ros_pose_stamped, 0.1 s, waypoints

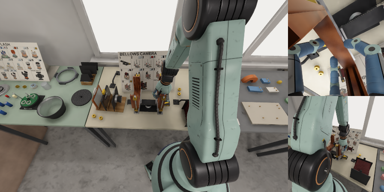R 371 -123 116, 1 5 -100, 100 4 1, 42, tips 0 -34 145, 23 13 146, -25 9 144. Base. Camera 33 177 771, 50 -26 -83, -46 -89 0
pose: {position: {x: 0.3710, y: -0.1230, z: 0.1158}, orientation: {x: -0.694, y: -0.720, z: -0.022, w: 0.015}}
gripper: {position: 0.0420}
thumb: {thumb_x: 0.0000, thumb_y: -0.0341, thumb_z: 0.1448}
index: {index_x: 0.0234, index_y: 0.0126, index_z: 0.1463}
middle: {middle_x: -0.0248, middle_y: 0.0087, middle_z: 0.1436}
base: {forward: 0.0000, left: 0.0000, turn_left: 0.000}

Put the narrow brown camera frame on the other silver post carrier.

pose: {position: {x: 0.3711, y: -0.1230, z: 0.1075}, orientation: {x: -0.695, y: -0.719, z: -0.017, w: 0.010}}
gripper: {position: 0.0273}
thumb: {thumb_x: 0.0000, thumb_y: -0.0296, thumb_z: 0.1434}
index: {index_x: 0.0065, index_y: 0.0038, index_z: 0.1385}
middle: {middle_x: -0.0152, middle_y: 0.0107, middle_z: 0.1409}
base: {forward: 0.0002, left: 0.0001, turn_left: 0.000}
